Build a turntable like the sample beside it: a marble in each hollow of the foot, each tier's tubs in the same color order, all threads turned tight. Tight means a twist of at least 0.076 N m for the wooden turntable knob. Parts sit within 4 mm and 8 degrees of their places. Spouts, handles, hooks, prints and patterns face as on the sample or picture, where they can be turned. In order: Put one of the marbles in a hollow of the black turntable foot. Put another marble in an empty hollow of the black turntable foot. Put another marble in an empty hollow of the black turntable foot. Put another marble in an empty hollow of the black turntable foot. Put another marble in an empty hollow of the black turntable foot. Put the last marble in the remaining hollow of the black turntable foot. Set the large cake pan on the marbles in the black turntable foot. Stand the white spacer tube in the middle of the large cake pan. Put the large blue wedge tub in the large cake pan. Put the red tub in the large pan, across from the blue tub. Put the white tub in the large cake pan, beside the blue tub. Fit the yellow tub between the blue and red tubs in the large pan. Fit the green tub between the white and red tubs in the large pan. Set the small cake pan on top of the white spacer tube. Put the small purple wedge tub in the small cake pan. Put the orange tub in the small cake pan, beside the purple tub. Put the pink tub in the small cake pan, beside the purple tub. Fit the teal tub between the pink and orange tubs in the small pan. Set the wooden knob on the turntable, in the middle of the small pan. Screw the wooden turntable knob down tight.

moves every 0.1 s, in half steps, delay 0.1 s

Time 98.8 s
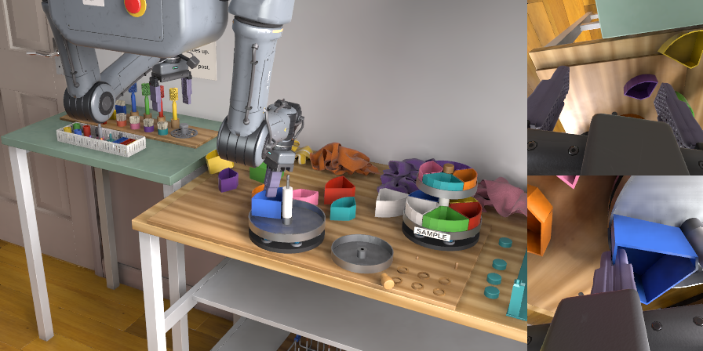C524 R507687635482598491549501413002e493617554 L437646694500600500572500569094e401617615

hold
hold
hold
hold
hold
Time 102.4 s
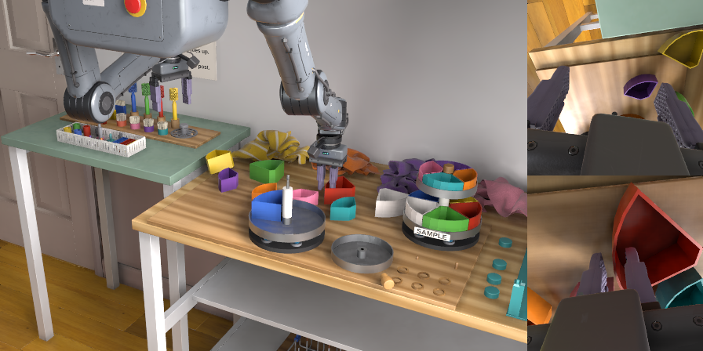C524 R547697667500600500592500462023e524603589 L437646694500600500572500569094e401617615

R500500500
hold
hold
hold
hold
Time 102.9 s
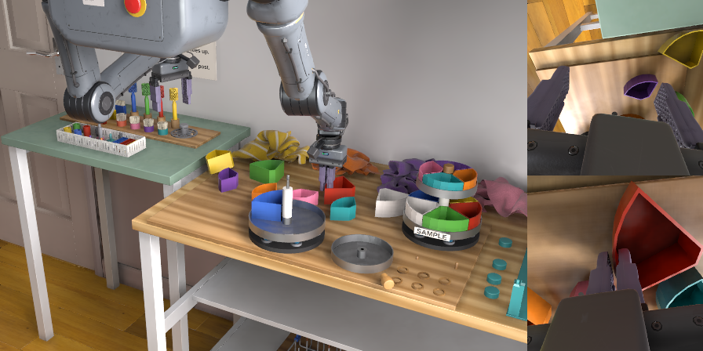C524 R547697666500600500592500462003e524603589 L437646694500600500572500569094e401617615

hold
hold
R500482500
R500462500500502500500
R500440497500506500500
R502426493500512500500
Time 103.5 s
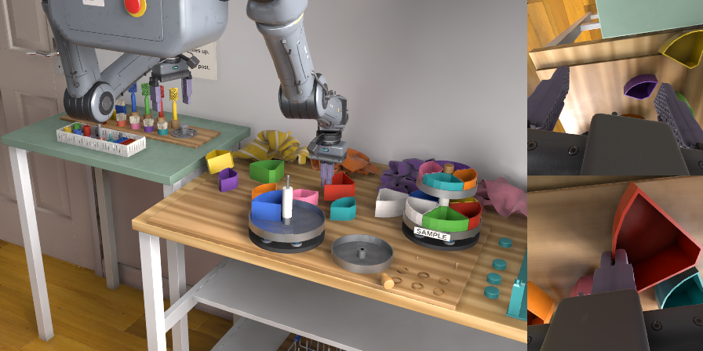C524 R547693666500600500592500461002e524604586 L437646694500600500572500569094e401617615

R503438485500520500500
R504462479498530501500
R503484475498536501500
R504496476500536500500
R503500475500536500500
